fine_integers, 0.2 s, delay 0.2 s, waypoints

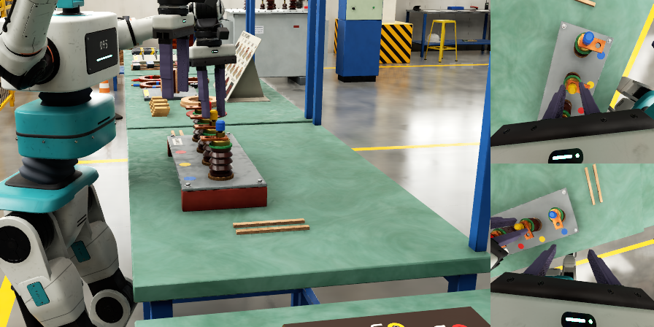R 371 -145 280, 0 0 -100, -11 -99 0, 80. L 419 32 193, 7 -7 -100, -70 -71 0, 34. Base. Camera 761 -1531 532, -16 95 -28, 99 17 0
37110,-14531,27951,31362,-1767,-38,8036,41855,3199,19283,28654,-11787,1422,3396,0,0,0

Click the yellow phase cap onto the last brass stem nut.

37150,-14508,28020,31364,-1769,-38,8036,40215,6268,23974,28739,-11702,1476,7396,-59,3,3
